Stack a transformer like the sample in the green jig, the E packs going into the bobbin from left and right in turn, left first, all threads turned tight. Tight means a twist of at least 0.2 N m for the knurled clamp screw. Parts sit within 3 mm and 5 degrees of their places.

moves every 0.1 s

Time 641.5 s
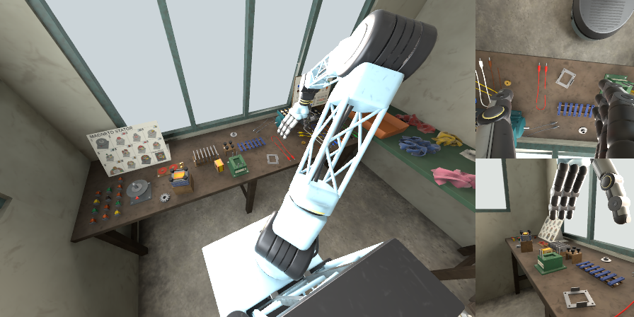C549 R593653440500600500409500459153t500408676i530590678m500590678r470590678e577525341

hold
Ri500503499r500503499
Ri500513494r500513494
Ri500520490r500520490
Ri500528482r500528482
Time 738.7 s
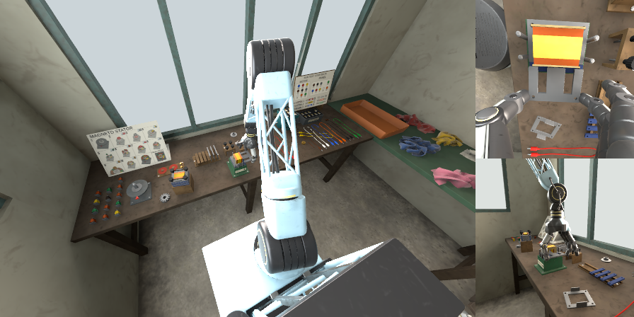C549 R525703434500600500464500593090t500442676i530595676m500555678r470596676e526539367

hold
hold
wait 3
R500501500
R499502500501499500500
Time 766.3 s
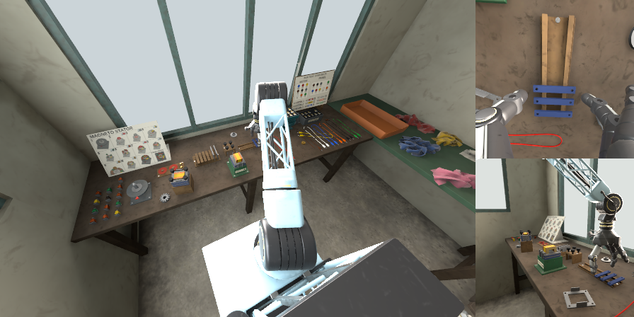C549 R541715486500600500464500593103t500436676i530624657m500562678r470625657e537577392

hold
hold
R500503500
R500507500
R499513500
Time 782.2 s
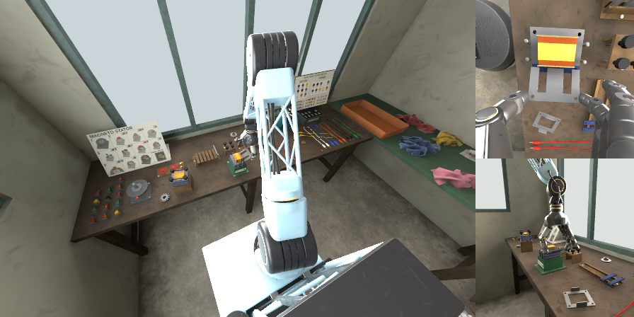C549 R524697434500600500464500593090t500441676i530596676m500554678r470602674e526535362

R504513502
R503509501
R501504500
hold
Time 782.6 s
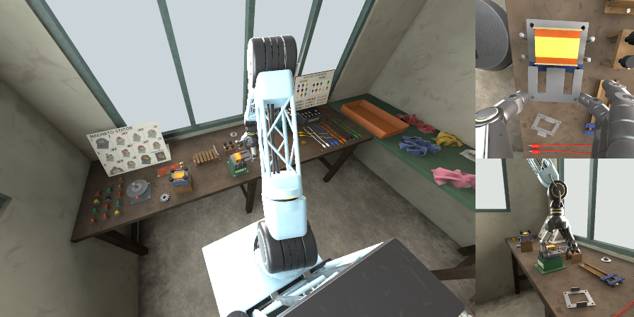C549 R525700434500600500464500593090t500441676i530596676m500554678r470602674e527537365

hold
hold
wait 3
R500501500500499500500
R499502500
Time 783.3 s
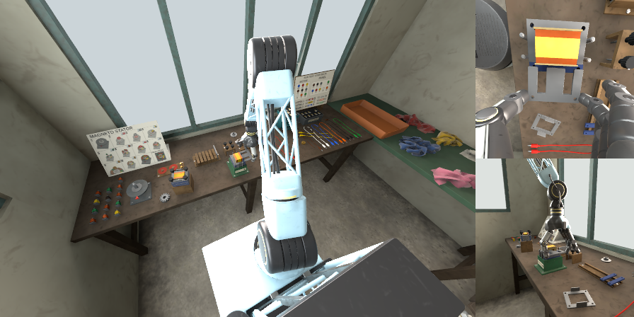C549 R525700434500600500463500593090t500441676i530596676m500554678r470602674e527537365

R499503499501499500500
R497503499501499500500
R496502498501499500500
R494501497
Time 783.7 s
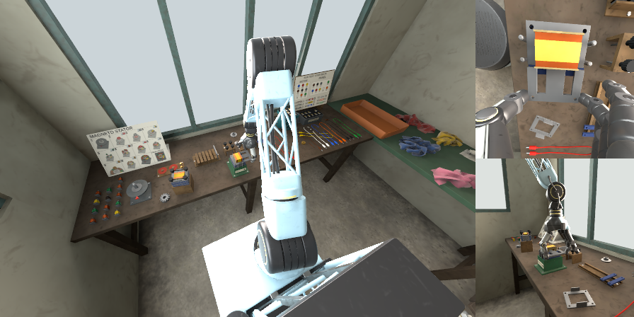C549 R524702434500600502462498592090t500441676i530596676m500554678r470602674e526538365

R492499496
R490498495
R488498495e491497496
R487498495e490497496
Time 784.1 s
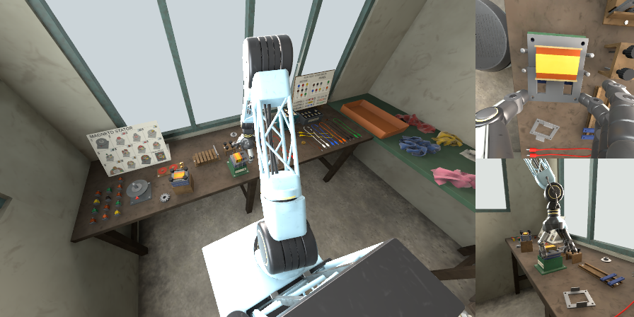C549 R519701432500600502462498592090t500441676i530596676m500554678r470602674e524537364

R486498495e491497496
R486498494e492498496
R487499495e492498496
R489499495e493499497
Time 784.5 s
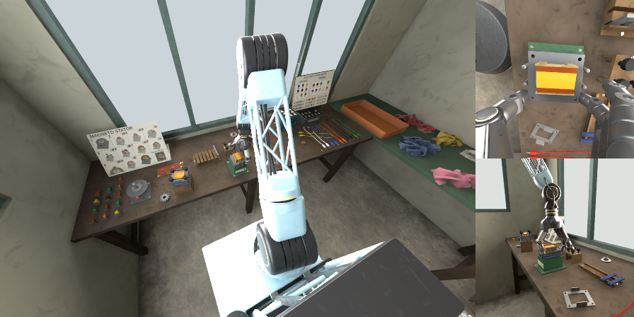C549 R514701430500600502462498592090t500441676i530596676m500554678r470602674e520536363

R493499497e495499498
R496499498e497499499
R498500499e499500500
hold
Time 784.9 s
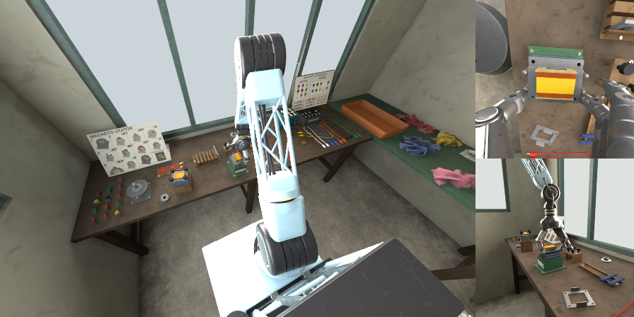C549 R512701429500600502462498592090t500441676i530596676m500554678r470602674e518536362

hold
hold
R500501500
R500503500t500512500i500499500m500482499r500505497
Rt500504500m500494500r500502499
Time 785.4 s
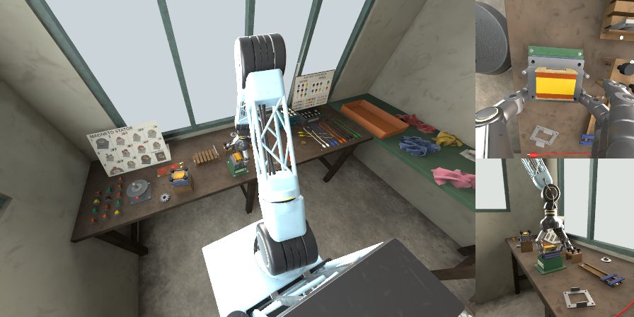C549 R512701429500600502462498592090t500441676i530595676m500554678r470602674e519536362

Rt500499500i500501500m500501500r500501500
Ri500501500r500499500
Rt500499500
R500500500t500499500m500501500r500498501
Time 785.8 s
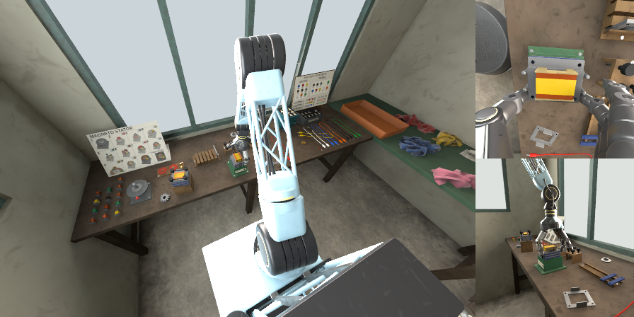C549 R512702429500600502462498592094t500439676i530596676m500556678r470601674e519536363

Rt500495500i500505497m500504500r500501500
Rt500488501i500513493m500510500r500509495
Rt500485500i500517490m500513500r500514491
R500498500i500518489r500518487
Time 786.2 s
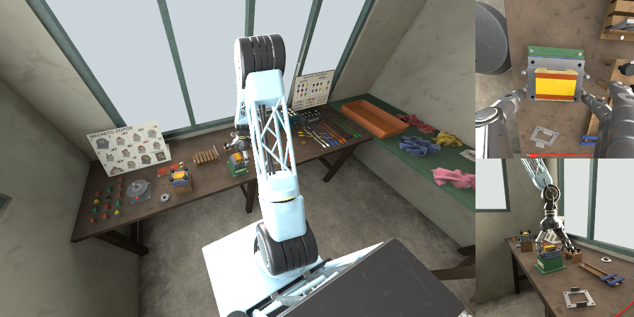C549 R512702429500600502462498592112t500430677i530607671m500564678r470608670e519537363

R500494500i500514490m500505500r500513490
R500486502t500498500i500511491r500506495
R500479505t500502500i500507493m500498500r500507493
R500479515t500506500m500495500
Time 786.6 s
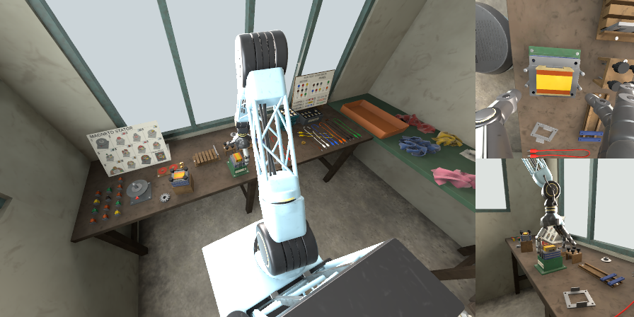C549 R512696430500600502462498592122t500424676i530619662m500569678r470617663e519534360

R500484527t500508500
R500494541t500506500m500495500
R500503550499501500500
R500508554t500502500
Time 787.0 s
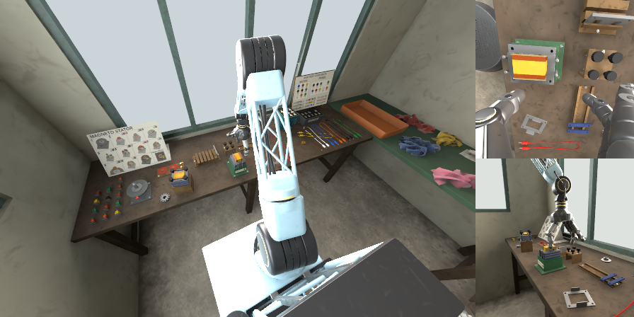C549 R512693445500600501462499593110t500430676i530619662m500564678r470619662e519539366

R502508553t500502500
R509508549500500500500t500503500
R518510545t500502500
R528513539t500503500i500505496m500493500r500505496
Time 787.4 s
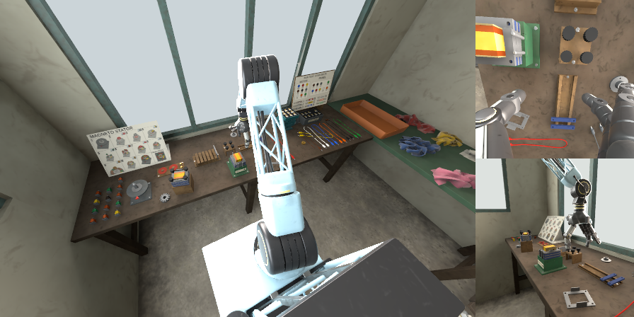C549 R516696466500600499462501593108t500432676i530619662m500563678r470619662e521553378

R537514532501501500500t500501500i500506495m500499500r500506495
R543514529t500502500m500498500
R545515529t500502500m500503500
R544516527
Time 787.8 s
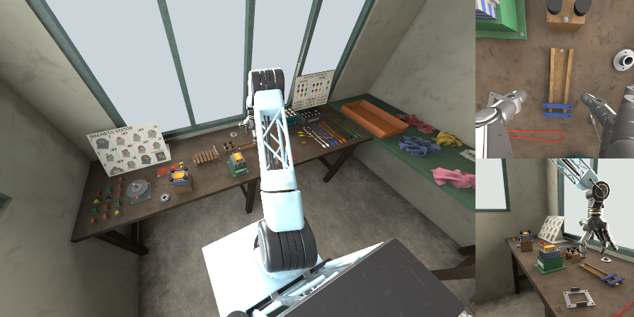C549 R533703479500600499463501593103t500434676i530625657m500560678r470624657e531565386

R540518524
R532521519
R523524514
R513521508
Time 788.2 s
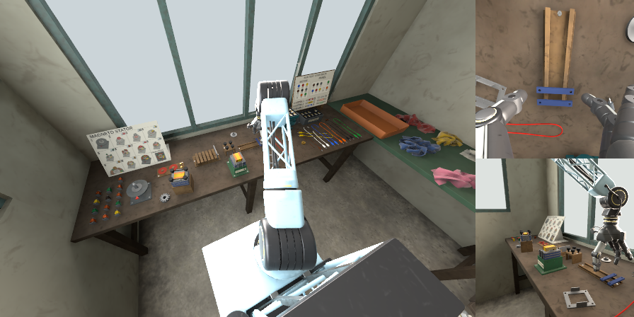C549 R547711487500600499463501593104t500435676i530625657m500562678r470625657e539577392

R506514503
R502506501
hold
hold
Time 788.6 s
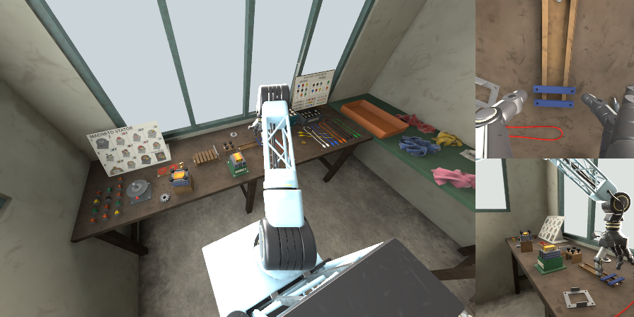C549 R549715489500600500463500593104t500435676i530625657m500562678r470625657e540580394

R500500499
hold
hold
hold
R500503500
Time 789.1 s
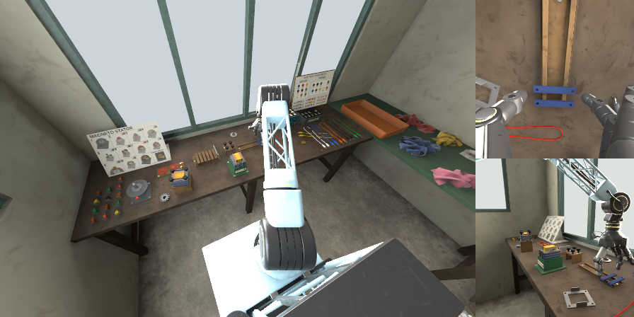C549 R549715488500600500463500593104t500435676i530625657m500562678r470625657e540580393

R500507500
R500513500
R500515500
R500513500
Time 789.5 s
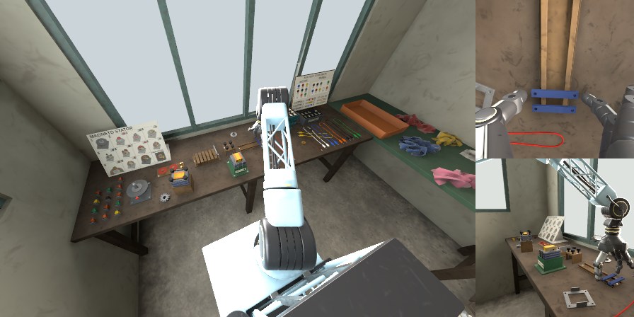C549 R549721488500600500463500593104t500435676i530625657m500562678r470625657e540583395

R500509501t500502500m500498500
R500505500t500505500m500495500
Rt500505500
Rt500504500m500495500
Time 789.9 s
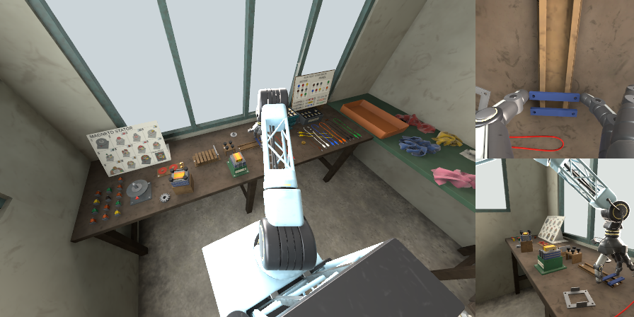C549 R549722489500600500463500593096t500439676i530625657m500558678r470625657e540585395

Rm500495500
Rt500502500m500495500
Rt500498500m500499500
Rt500502500i500499501m500495500r500499501
Rt500507500i500495504m500489499r500495504
Rt500510500i500491508m500484499r500491507
R500497500t500510500m500486499r500492507
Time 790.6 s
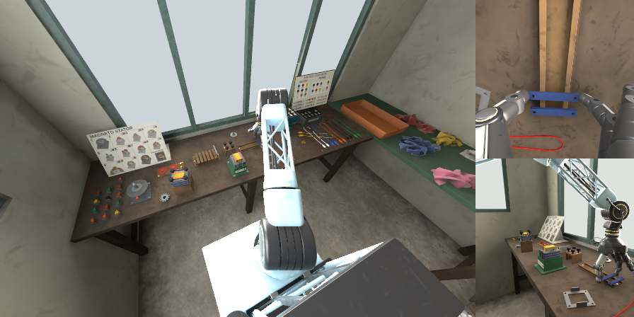C549 R549722489500600500463500593092t500439676i530621661m500554678r470620661e540585395

R500493500t500512500i500492506m500484499r500492506
R498485499t500513500i500492506m500484499r500492506
R494479496i500492506r500492506e493483494
R484473490i500492505r500492505e487475491
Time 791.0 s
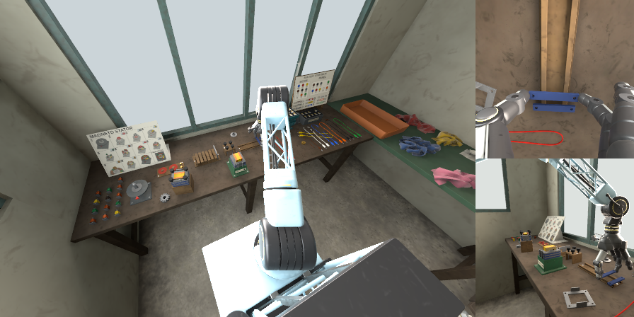C549 R548718488500600500463500593091t500440676i530612667m500554678r470612667e539580394

R474471484e483469486
R465473479i500498501r500497501e479467484
R461477475i500496502r500496502e477468483
R458479474i500495503r500494503e476470482
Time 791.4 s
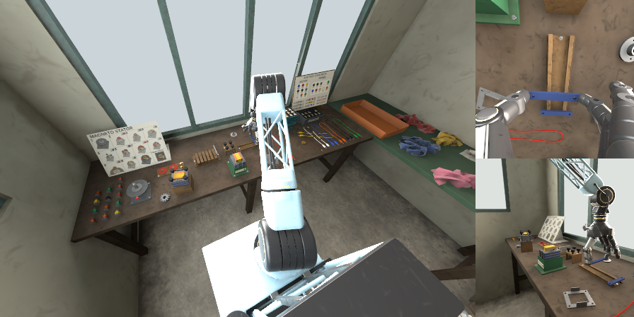C549 R534706480500600501463499593091t500440676i530606671m500554678r470605672e531567387

R458480473r500493504e476472481
R459479472e477473480
R460479470i500498501r500496502e478473479
R465481465
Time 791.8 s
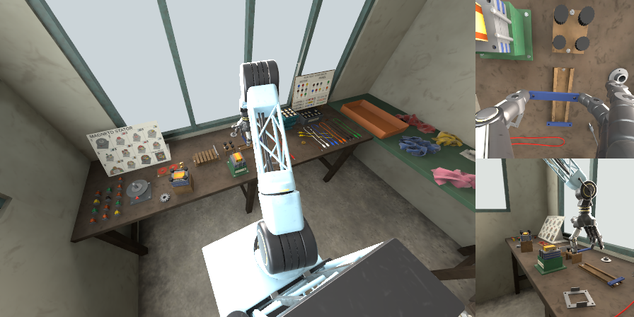C549 R517698468500600501463499593091t500440676i530601674m500554678r470598675e521554378

R470483461
R476484457
R480485453
R481488451
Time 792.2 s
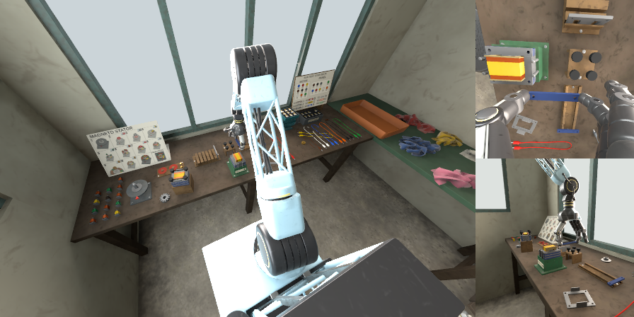C549 R506691450500600501463499593091t500441676i530600675m500555678r470597676e515541367

R481491451
R482497453
R484503455
R488511463
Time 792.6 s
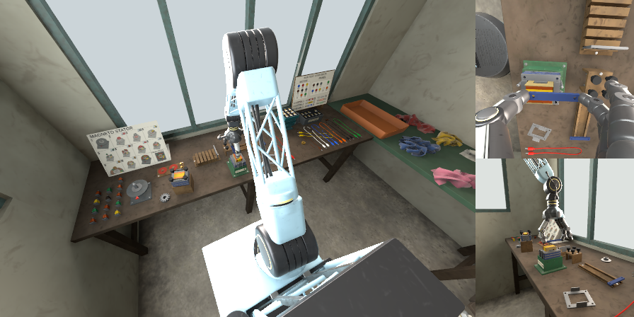C549 R498690430500600501463499593091t500441676i530600675m500555678r470596676e512532356

R493517472
R498517484
R501513493
R501507498t500511500i500499500m500482499r500498500
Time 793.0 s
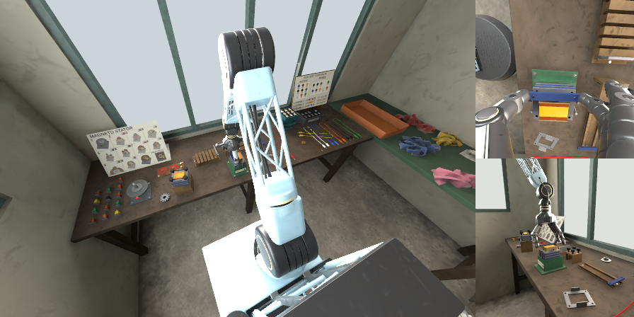C549 R497696422500600500463500593091t500441676i530600675m500555678r470596676e510533356

hold
hold
Ri500497501m500483499
hold
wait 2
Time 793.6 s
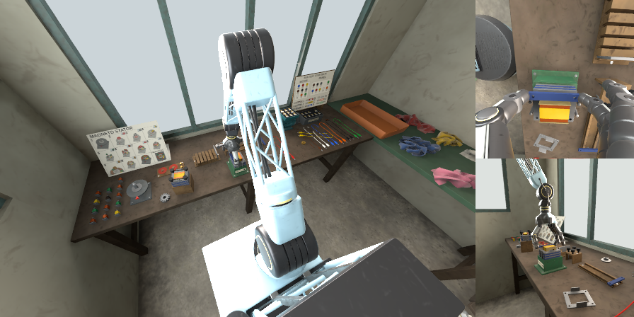C549 R497697422500600500463500593091t500440676i530596676m500554678r470594676e510533356

R501502501
R501505502
R501507503500501500500
R501508502
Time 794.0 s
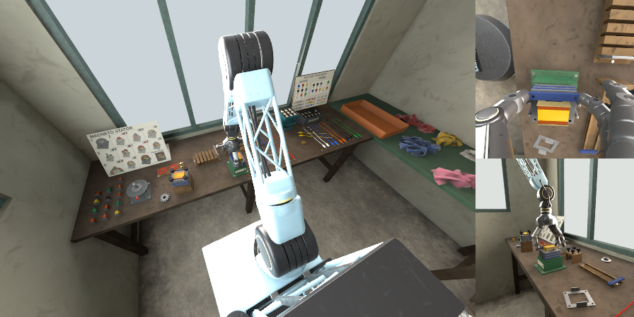C549 R497699423500600500464500593091t500440676i530596676m500554678r470594676e509534358

R502507501
R501505500
R500502500
R500501500t500509500i500499500m500487500
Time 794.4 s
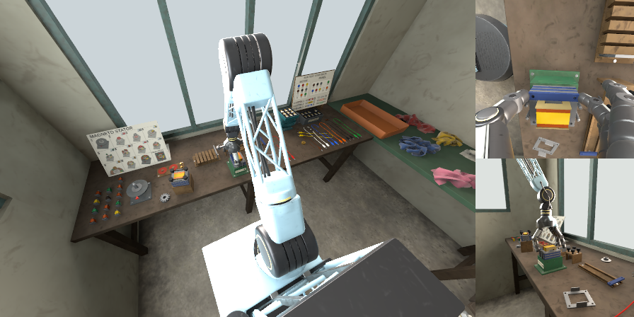C549 R497701423500600500464500593091t500440676i530596676m500554678r470594676e509536359

R500501500t500503500m500496500
Rt500499500i500501500m500501500
Ri500501500
Rt500499500m500501500
Rt500499500
Rt500496501i500502499m500503500r500502499
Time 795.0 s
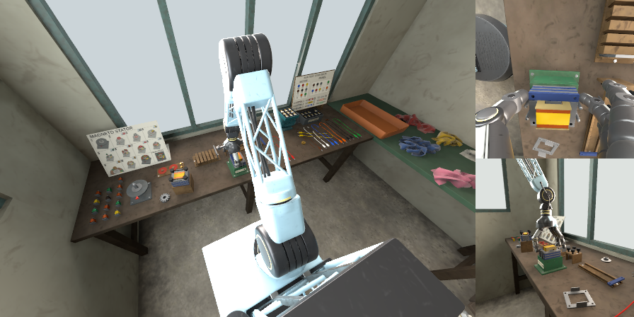C549 R497701423500600500464500593095t500438676i530596676m500556678r470594676e509536359

Rt500488501i500510494m500509500r500511495
Rt500486500i500517490m500512500r500517491
Ri500516490m500511500r500521488
Ri500515490r500518488
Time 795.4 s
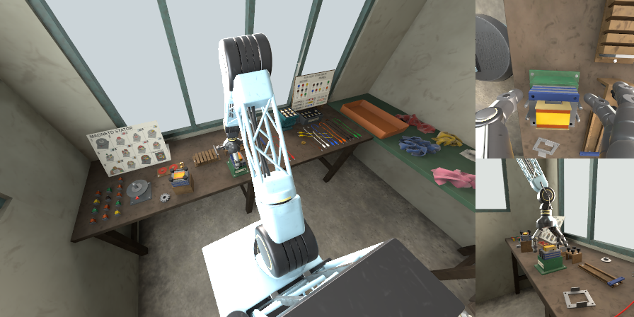C549 R497701423500600500464500593120t500426677i530612667m500568678r470613666e509536359

Rt500497499i500512492r500513490
Rt500499499i500509493r500508493
Rt500501500i500507495
Rt500502500
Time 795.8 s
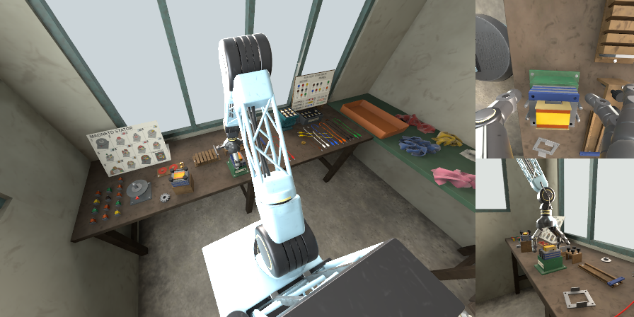C549 R497701423500600500464500593122t500424676i530623658m500570678r470624658e509536359

Rt500502500
Rt500503500r500501499
Rt500503500
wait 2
R500497500
R500493500
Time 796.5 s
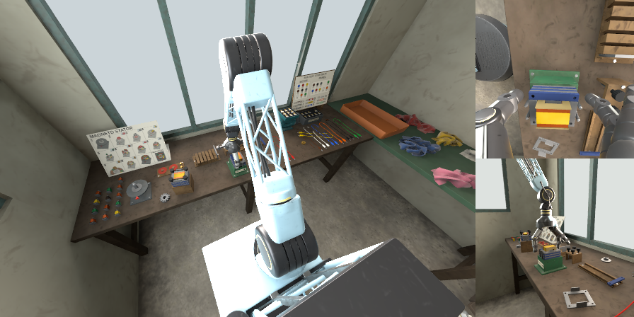C549 R497700423500600500464500593119t500428676i530625657m500570678r470625657e509536359

R498485502
R495479505t500501500m500499500
R487479513t500504500m500496500
R478485521
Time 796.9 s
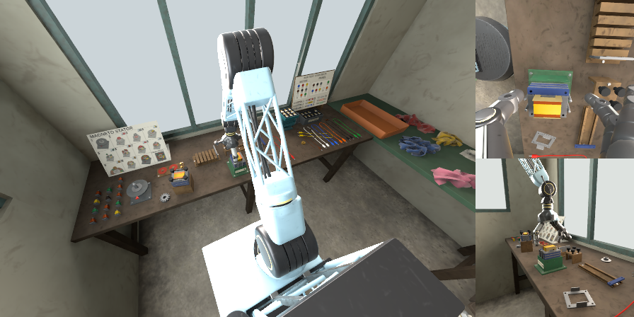C549 R493692427500600500464500593115t500429676i530625657m500568678r470625657e509533356

R468494530t500504500m500495500
R462501535t500503500m500496500
R460504537t500503500
R461504537t500503500m500498500
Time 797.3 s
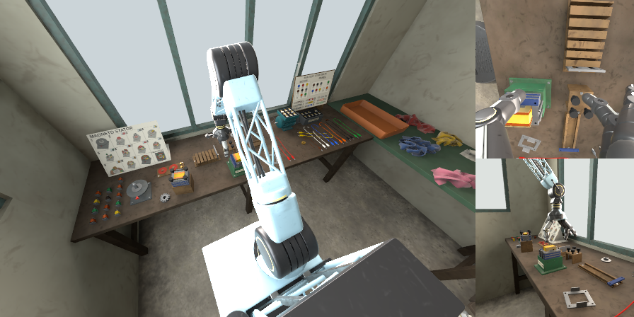C549 R478692441501600499464501593108t500432676i530625657m500563678r470625657e502541361

R463505535501499501500t500503500
R466508531t500502500i500499501m500495500r500499501
R474515524t500499500i500500499m500499500r500500501
R482520517t500501500i500500499m500498500
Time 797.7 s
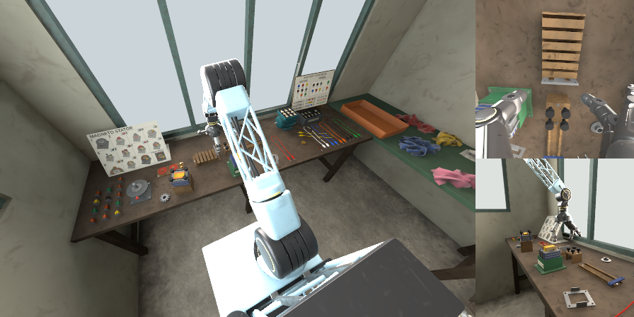C549 R465697453500600499463501593104t500434676i530624658m500561678r470625657e495552369

R491519509i500501499m500502500
R497513503
R500507500r500501499
R501502499
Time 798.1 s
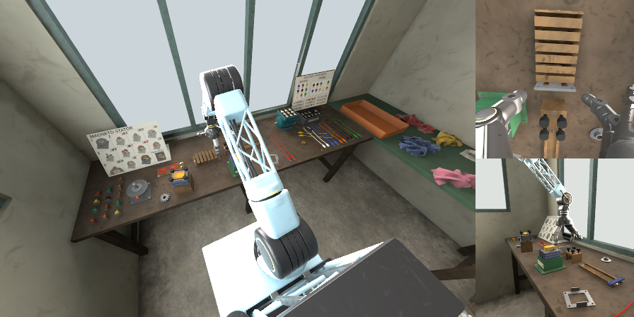C549 R464702455500600500463500593105t500435676i530625656m500562678r470623658e493558372

hold
R501499500500500500500
hold
hold
hold
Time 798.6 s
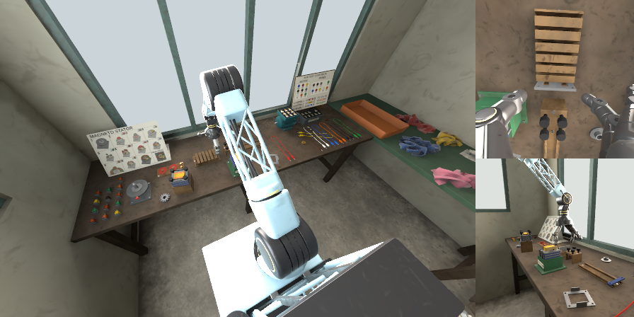C549 R464702455500600500463500593105t500435676i530625657m500562678r470623658e493558371

R500502500
R500505500
R499510501
R499514501
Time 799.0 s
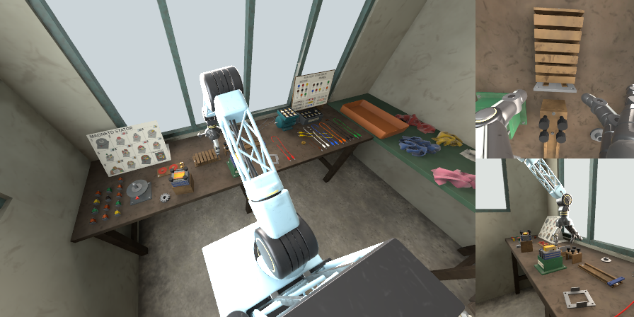C549 R464704455500600500463500593105t500435676i530625657m500562678r470623658e492559372

R500517501
R500516500
R500511500
R500507500t500502500m500498500
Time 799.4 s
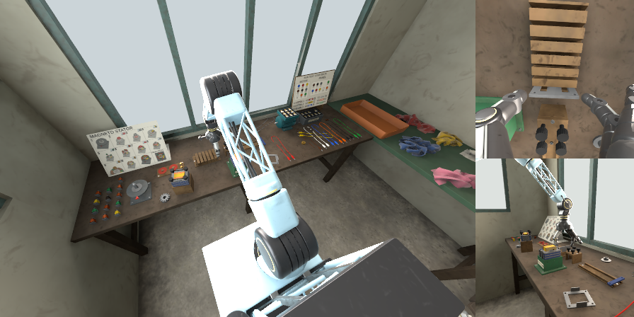C549 R463710455500600500463500593105t500435676i530625657m500562678r470623658e492563375

Rt500506500m500495500
R500501500t500509500m500492500
Rt500510500m500495500
Rt500497500m500495500
